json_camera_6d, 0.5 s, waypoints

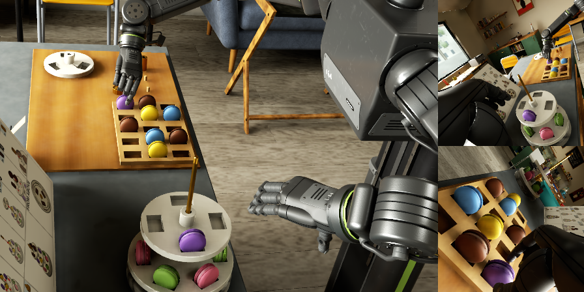R -227 -122 1444, -32 84 44, 24 52 -82, 21, tips 12 16 105, 13 61 106, 5 37 62, -8 34 55, -18 33 50. L 100 100 772, -17 55 82, 74 62 -26, 81, tips 13 10 103, 18 -89 104, 3 -90 105, -11 -90 102, -24 -88 86. Base. Camera 804, 14 -81 -57
{"right": {"position": [-0.227, -0.122, 1.444], "rotation": [0.915, 0.159, 0.371, 0.240, 0.525, -0.817], "gripper": 0.021, "thumb": [0.012, 0.016, 0.105], "index": [0.013, 0.061, 0.106], "middle": [0.005, 0.037, 0.062], "ring": [-0.008, 0.034, 0.055], "little": [-0.018, 0.033, 0.050]}, "left": {"position": [0.100, 0.100, 0.772], "rotation": [0.652, -0.562, 0.509, 0.739, 0.621, -0.260], "gripper": 0.081, "thumb": [0.013, 0.010, 0.103], "index": [0.018, -0.089, 0.104], "middle": [0.003, -0.090, 0.105], "ring": [-0.011, -0.090, 0.102], "little": [-0.024, -0.088, 0.086]}, "base": [0.000, 0.000, 0.000]}

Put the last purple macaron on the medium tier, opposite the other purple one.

{"right": {"position": [-0.227, -0.117, 1.447], "rotation": [0.915, 0.160, 0.371, 0.239, 0.526, -0.816], "gripper": 0.000, "thumb": [0.012, 0.024, 0.105], "index": [0.014, 0.047, 0.106], "middle": [0.005, 0.036, 0.062], "ring": [-0.008, 0.034, 0.055], "little": [-0.018, 0.033, 0.050]}, "left": {"position": [0.100, 0.100, 0.772], "rotation": [0.652, -0.562, 0.509, 0.739, 0.621, -0.260], "gripper": 0.081, "thumb": [0.013, 0.010, 0.103], "index": [0.018, -0.089, 0.104], "middle": [0.003, -0.090, 0.105], "ring": [-0.011, -0.090, 0.102], "little": [-0.024, -0.088, 0.086]}, "base": [0.000, 0.000, 0.000]}
